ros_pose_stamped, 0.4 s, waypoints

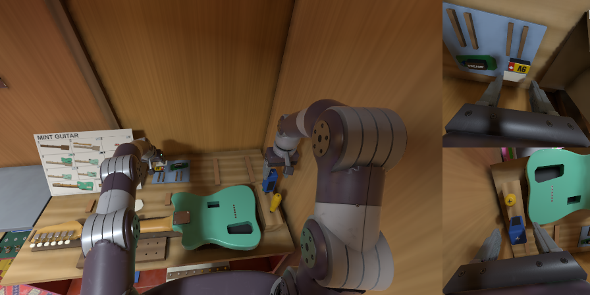R 431 -250 254, 1 0 -100, 0 100 0, 66. L 711 253 66, 42 -2 -91, 3 100 -1, 56. Base. Camera 26 -8 805, 71 -7 -70, -10 -99 0
right_pose: {position: {x: 0.4310, y: -0.2497, z: 0.2539}, orientation: {x: 0.001, y: 1.000, z: 0.000, w: 0.007}}
right_gripper: {position: 0.0662}
left_pose: {position: {x: 0.7112, y: 0.2527, z: 0.0660}, orientation: {x: 0.015, y: 0.976, z: -0.009, w: 0.217}}
left_gripper: {position: 0.0559}
base: {forward: 0.0000, left: 0.0000, turn_left: 0.000}

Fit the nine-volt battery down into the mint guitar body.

right_pose: {position: {x: 0.4310, y: -0.2494, z: 0.2542}, orientation: {x: 0.001, y: 1.000, z: 0.000, w: 0.007}}
left_pose: {position: {x: 0.7084, y: 0.2531, z: 0.0344}, orientation: {x: 0.019, y: 0.976, z: -0.010, w: 0.217}}
base: {forward: 0.0000, left: -0.0002, turn_left: 0.000}
